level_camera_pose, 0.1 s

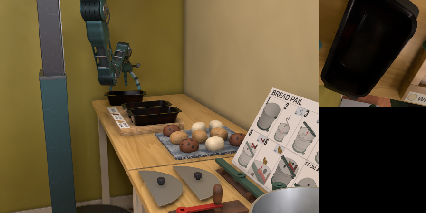R -205 423 2146, 0 100 0, 4 0 -100, 148, tips 0 -95 146, 82 47 146, -82 47 146. Base. Camera 529, 0 24 97, 100 1 0
R449606787500600500504500400148t500500500i500500500m500500500 B500500500

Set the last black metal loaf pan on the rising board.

R449608787t500499499i502501499m498501499
